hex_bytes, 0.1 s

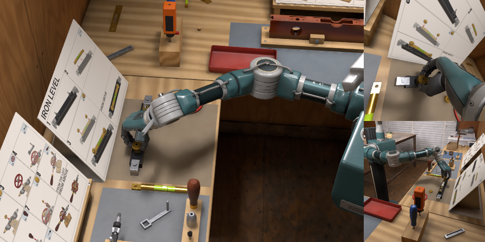R -153 1364 1160, 0 100 0, -84 0 54, 23, tips 14 27 124, 24 65 126, 6 65 126, -10 40 66, -22 39 60. Base. Camera 1426, -1 74 68, 100 1 0

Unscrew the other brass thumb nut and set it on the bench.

8028038087FE8135C3F047FC84E7ED7F57DD8037FF7E67FA8008007D980B80D7E5800800800
